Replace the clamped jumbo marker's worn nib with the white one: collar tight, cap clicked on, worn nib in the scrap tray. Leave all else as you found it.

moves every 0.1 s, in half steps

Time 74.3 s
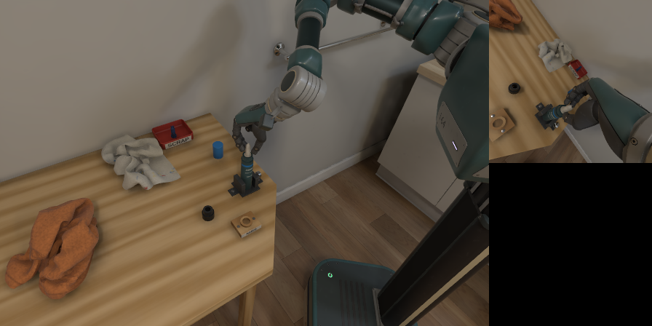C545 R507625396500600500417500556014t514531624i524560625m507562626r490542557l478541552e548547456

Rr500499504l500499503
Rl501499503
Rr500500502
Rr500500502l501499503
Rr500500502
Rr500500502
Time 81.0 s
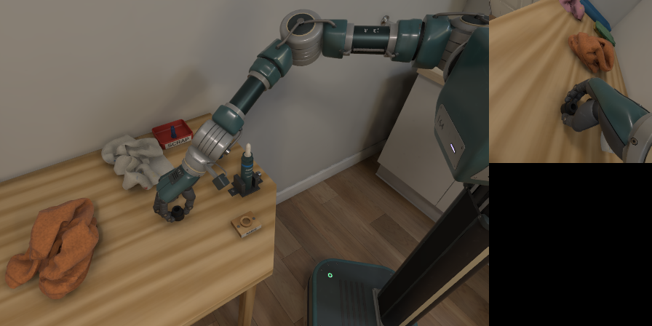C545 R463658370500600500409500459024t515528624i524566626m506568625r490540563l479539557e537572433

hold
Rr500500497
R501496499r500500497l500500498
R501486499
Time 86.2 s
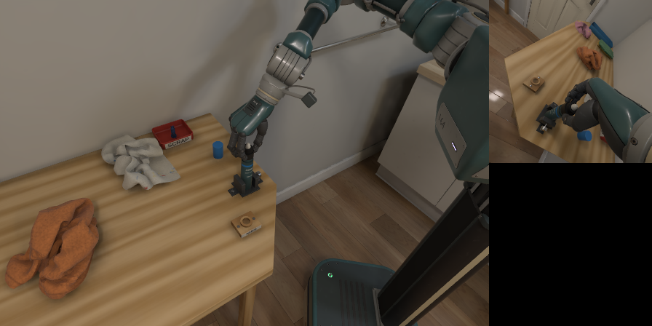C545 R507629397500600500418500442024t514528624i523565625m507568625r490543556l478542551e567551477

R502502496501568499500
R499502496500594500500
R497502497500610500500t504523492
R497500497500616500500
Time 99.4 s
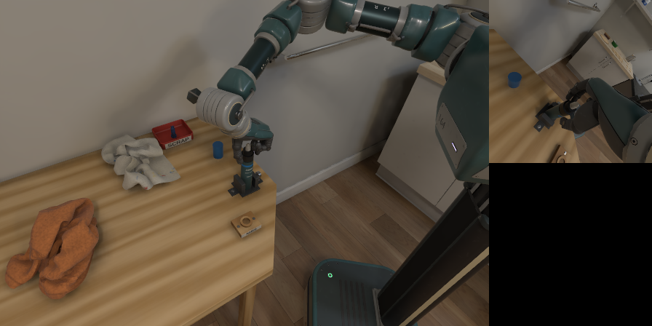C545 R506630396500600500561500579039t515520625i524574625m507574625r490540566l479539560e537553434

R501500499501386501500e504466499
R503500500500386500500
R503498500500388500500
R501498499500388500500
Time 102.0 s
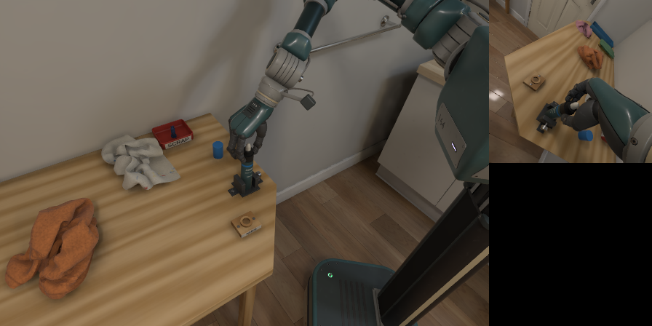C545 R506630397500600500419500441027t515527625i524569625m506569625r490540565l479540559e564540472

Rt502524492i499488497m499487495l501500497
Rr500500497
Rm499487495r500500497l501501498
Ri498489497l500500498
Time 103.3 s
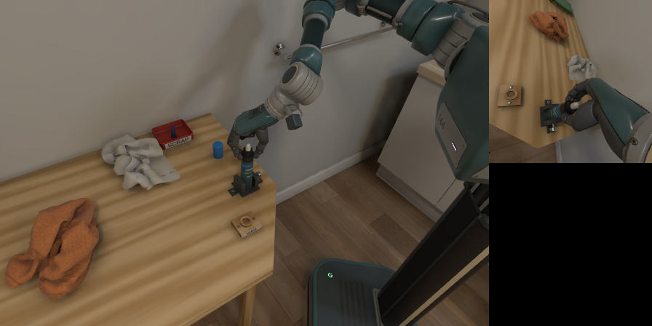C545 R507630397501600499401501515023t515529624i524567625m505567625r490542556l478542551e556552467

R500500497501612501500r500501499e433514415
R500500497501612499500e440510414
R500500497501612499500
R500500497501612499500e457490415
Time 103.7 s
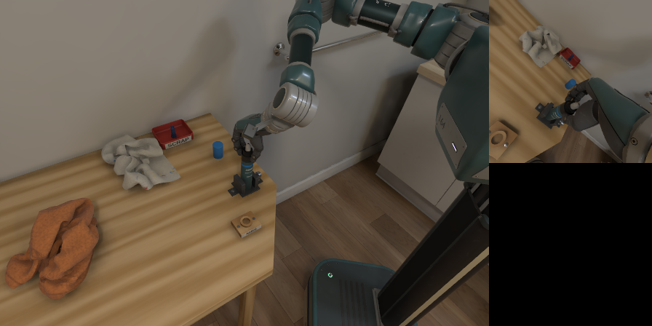C545 R506630396499600499441500581023t515529624i524567625m505567625r490542556l478542551e544555450

R501500499501614499500e466460416
R501500499501614499500e474460422
R501498499501612499500
R501498499500612500500
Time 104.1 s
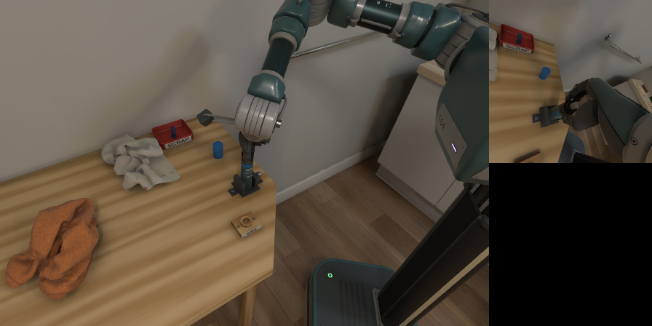C545 R506630396500600500518500598023t515529624i524567625m505567625r490542556l478542551e538550436

R501500499500612500500e491532484
R501498499500612500500
R503498497500610500500e500518506
R503500497500610500500e506508519
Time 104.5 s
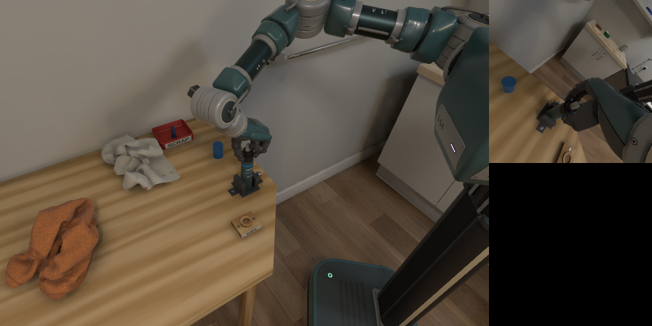C545 R506631396500600500577500563023t516529624i524567625m505566625r490542556l478542551e537556435

R503500497500612500500
R503498497499612501500t502532487m501485494r500501500e515512548
R503498497499612501500
R503498497499612501500
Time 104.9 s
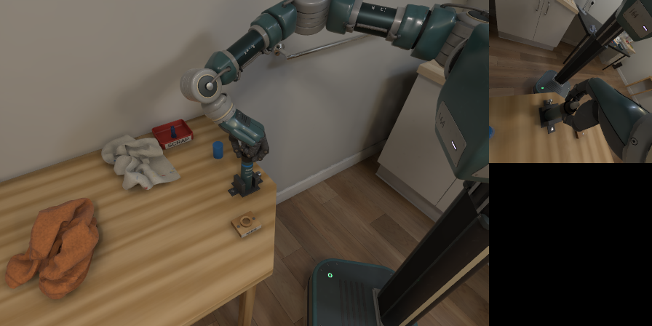C545 R506631397500600501599500489023t515528624i524567625m506566625r490543556l478542551e540557445

R503500497500612500500
R502498496500606500500
R500498494499590501500t510532487m498483493
R500498494499568501500t513532487
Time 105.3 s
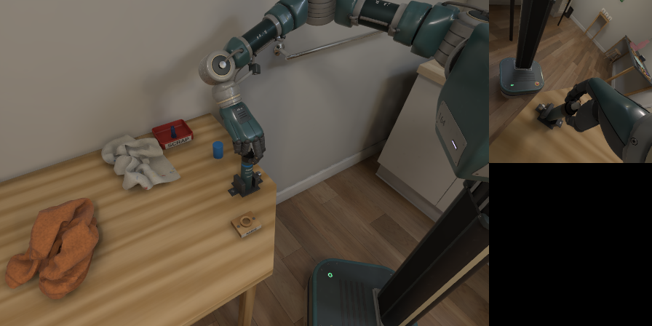C545 R507631397501600501558500419022t507529623i524565625m508568626r490543556l478542551e550557460

R498498494499538501500
R498498494t517532487m499482492
Rt518532487
Rt518532487i497485495m499485494
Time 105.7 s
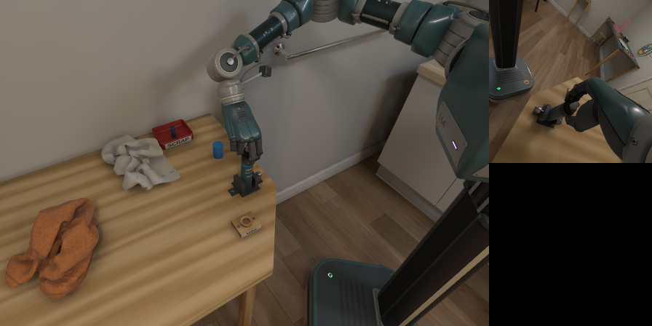C545 R506631397501600500544499410021t508529624i524566625m507565625r490543556l478542551e552557463

hold
Rt517533486
hold
hold
Rt512523493i497489497m500491497
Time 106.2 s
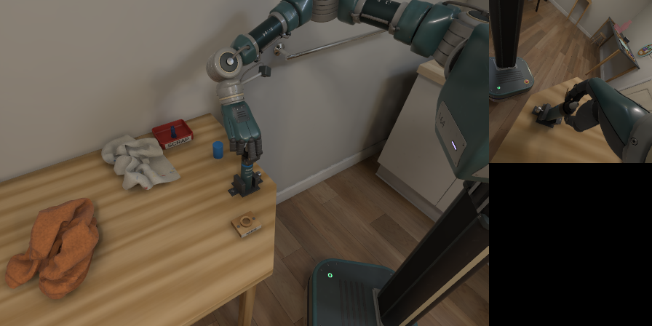C545 R506631397500600500544500410021t509529624i525566625m506565625r490543556l478542551e552557463

Rt503505499i499497499m500498499
Rt500499500i500501500m500501500
Rt500499500i500501500m500501500
Rt501499500i500502500m500502500
Rt501498500i500503500m500503500
Rt503492500i500507500m500507500r500499502l500499501
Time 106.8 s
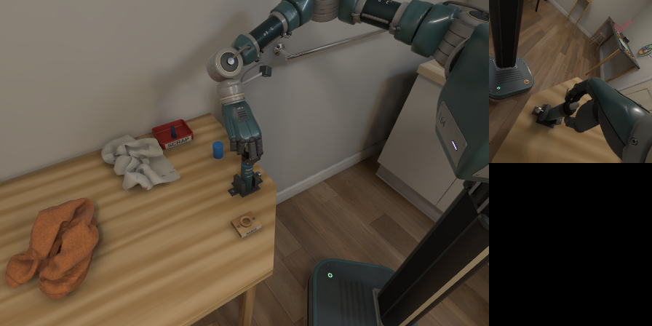C545 R506631397500600500544500410027t508526624i524569625m506568625r490543556l478542551e552557463

Rt506492500r500496503l500499503
Rt505496500i499503500m500503500r500499505l500499503
Rt504500500i499499500r500499504l501498506
Rr500501505l500500503
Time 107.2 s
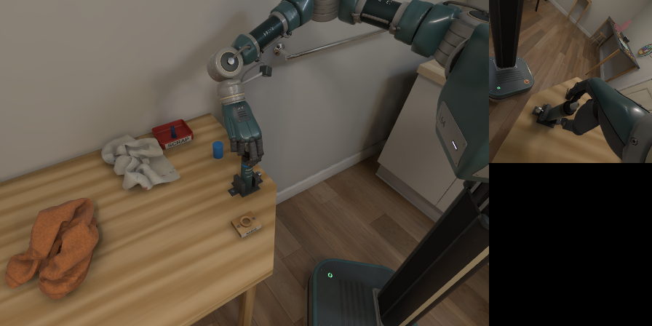C545 R506631397500600500544500410039t513519624i524574625m506573625r490541560l478540554e552557463

R500498500i500499500r500499505l500500503
R501498501t501504500i500497500m500496500r500499505l501500503
Ri500496500m500495500l501499503
Rt501504500i500496500r500500501
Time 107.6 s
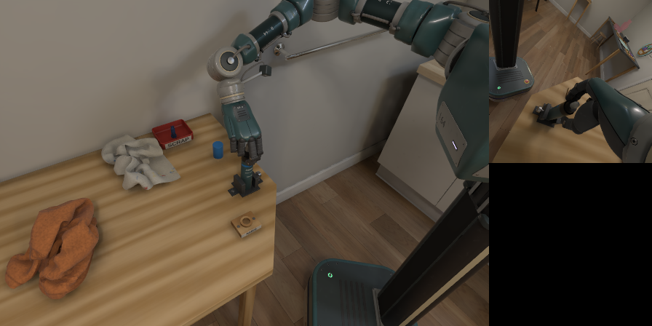C545 R506631397500600500544500410032t515523624i524570625m506570625r490540566l479539559e552557464

Rt500504500i500496500m500495500
Ri500501500m500501500
Rt500503500i500501500m500501500
Rt500501500i500499500m500498499
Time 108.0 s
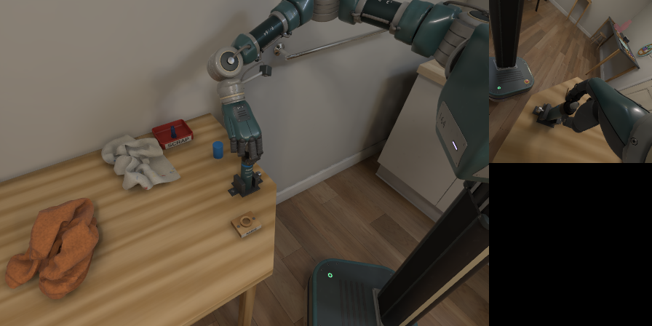C545 R506631397500600500544500410028t515526624i524569625m506569626r490540566l479539560e552557464

R501500499t501515496i499491498m500490497r500500498l500500498
Rt503528490i498484496m499484494r500500497
Rt504535485i498481494m499481492l501500497
R501500499501506501500r500500497l501501497
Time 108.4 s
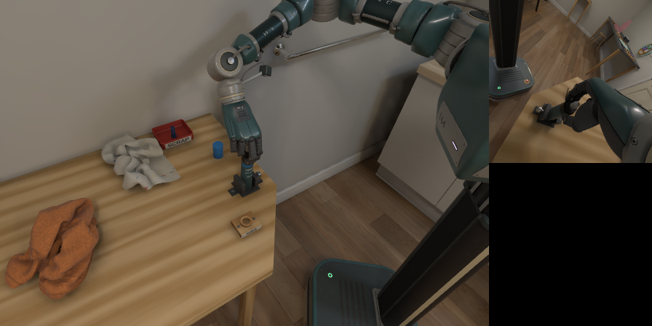C545 R506631397500600500544500410023t515529624i524567625m506567625r490540564l479539558e552557464

R501498499501522501500i498481494m499481492r500500497
R501498499500542500500r500500497l500500498
R501498499500560500500r500500497l500500498
R503498497500568500500t507533485l500500498
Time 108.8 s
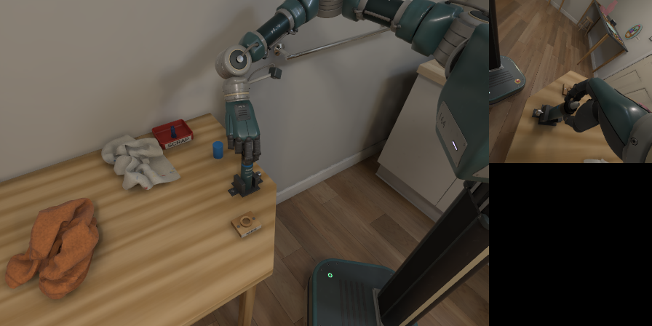C545 R506631397500600500519500402022t510530623i526566625m505567625r490540560l479540555e557555468

R500498497500562500500t510533486r500501497l500501498
R499498496499548501500
R497498497500526503500t517533486i495485495l500501498
R499498499501510501500t518533485r499501498
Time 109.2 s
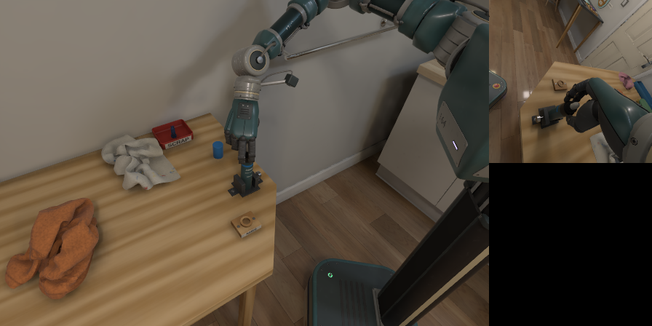C545 R506631397500600499487499401019t505530623i526564625m505565625r490541558l479541553e561551472

hold
Rt519533485i495482493l500501499
Rr500502499
hold
Rt520534485
hold
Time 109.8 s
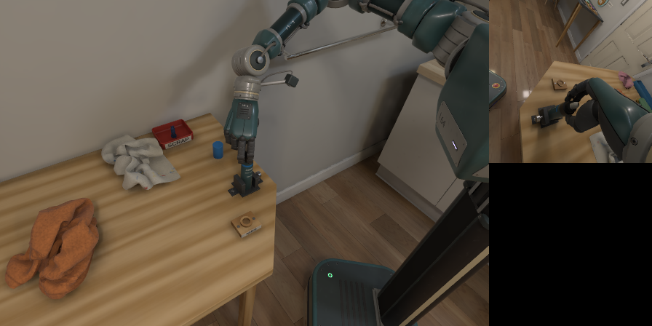C545 R506631397500600500486500401020t507530623i524566625m505565625r490543556l478542551e561551472

hold
Rt521534484i496480493
R509498498m500486494
hold
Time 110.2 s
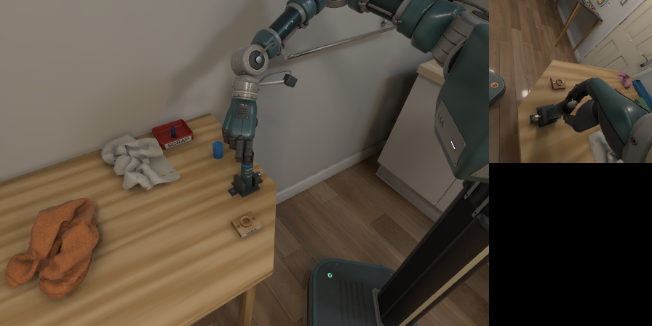C545 R505631397499600500486500401019t512530623i523568625m505560623r490543556l478542551e561551472

Ri498478492m501490496
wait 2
R513498497t514530487i496479492m500491495
Rt507514496i498491498m500496498
Rt499500500i499500500m499500500
Rt500499500i501501500m500501500
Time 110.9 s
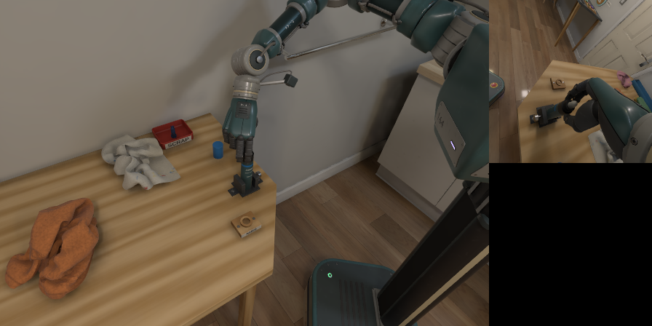C545 R505631397499600500485500401021t511529623i524569626m505562624r490543556l478542551e561550472

Rt501498500i500502500m500501500
Rt503498500i500502500m501501500
Rt502497500i500503500m501502500
Rt503493500i500505499m501507499r500498504l500498504
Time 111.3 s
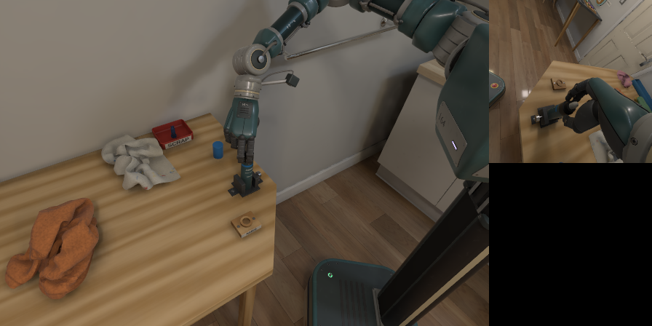C545 R506630397500600500484500401029t512525624i524572626m506566625r490543556l478542551e561550472

Rt503493501i500503500m501509500r500499504l500499503
Rt502496501i499500500m501508500r500498507l501498506
Rt501498500i500499500r500500504
R503500497500482500500t501500500m500501500r500500504l500500503
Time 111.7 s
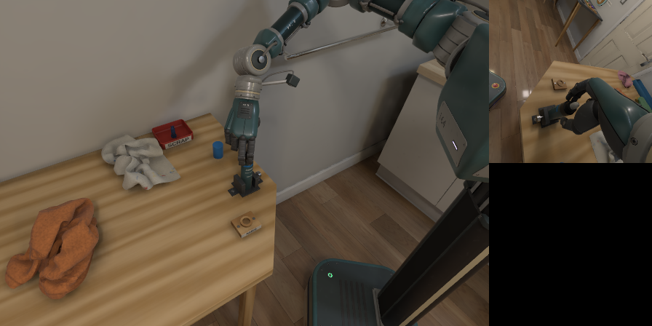C545 R506630397500600500485500401039t514520624i524573626m507575625r490541562l479540556e561550472

R503500497500458500500m500499500r500500502l500500502
R501500499500430500500i500501500r500500502l500500502
R501500499500410500500
R501498499500400500500r500499501
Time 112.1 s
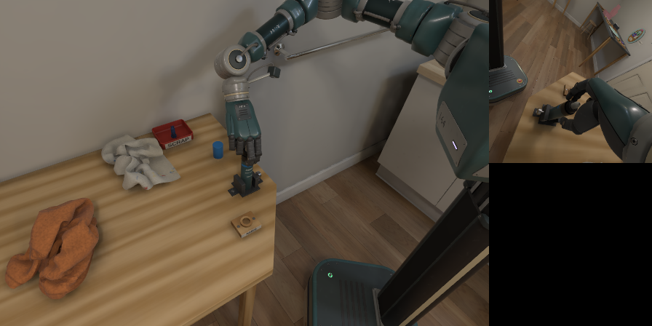C545 R506631397500600500538500407039t515520624i524574625m507574625r490541565l478540559e555556467

R502498496500396500500r500499501
R502498496503394500500
R502500496503396500500r500500501
R500498497503408500500e459498427
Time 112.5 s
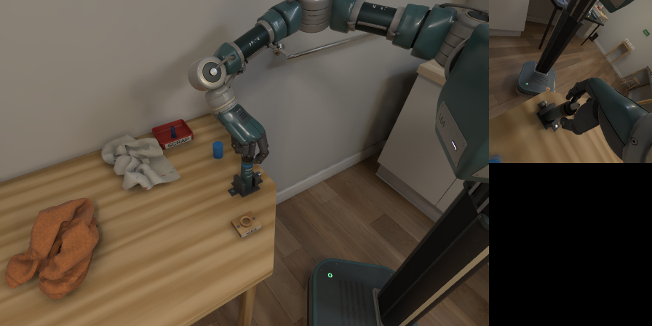C545 R506630397500600499590500457039t515520624i524574625m507574625r490540566l478540559e544559452

R501500499500424500500
R501498499501452501500
R501498499503480500500
hold
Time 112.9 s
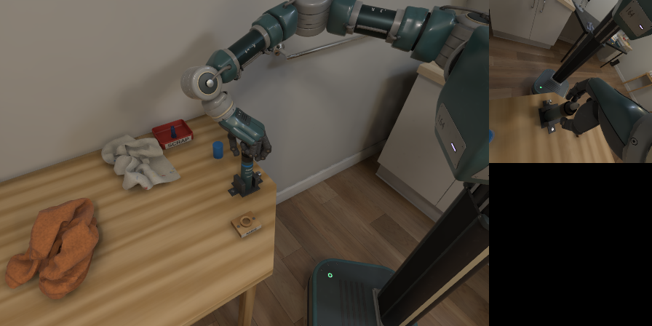C545 R506630397500600500599500485039t515520624i524574625m507574625r490540566l478540559e540559445

R501500499500500500500t500501500i500499500
Rt500503500m500499500
Rt500500501m500500501
R503500497t500503500i500499500m500499500
Rt499500500
Rt500506500i500495500m500495500
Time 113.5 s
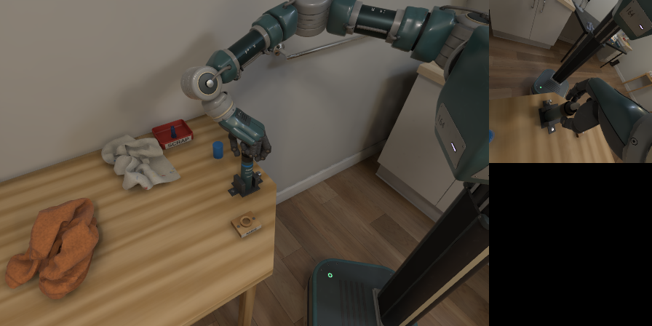C545 R506630397500600500599500485036t515522625i524573625m506573625r490540566l478540559e540559445

Rt500505500
Rt500505500i500495500m500496500
Rt500500499i500495500m500495500
Ri500495500m500498500
Rt501512497i499495499m500495498r500500499
